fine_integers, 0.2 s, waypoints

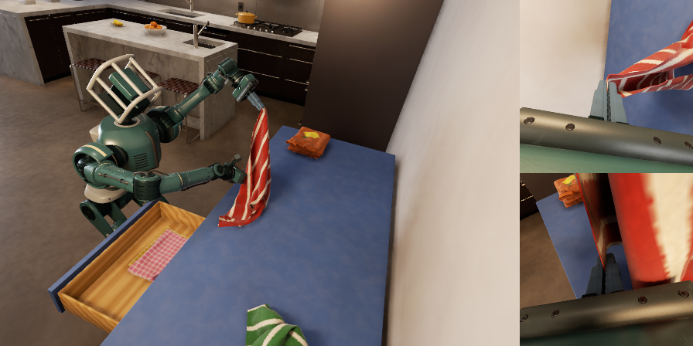R 542 157 943, 42 81 -41, 89 -46 0, 2. L 557 173 1270, 82 -20 -53, -52 13 -85, 2. Base. Camera 938 -928 1761, -25 78 -57, 93 37 10
54195,15717,94254,-19199,-11634,-12456,206,55652,17275,126954,-14387,18320,-10116,190,0,0,0

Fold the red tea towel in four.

53626,15231,94740,-19247,-11744,-12597,24,55656,17282,127002,-15042,18006,-10403,7,0,-19,-1
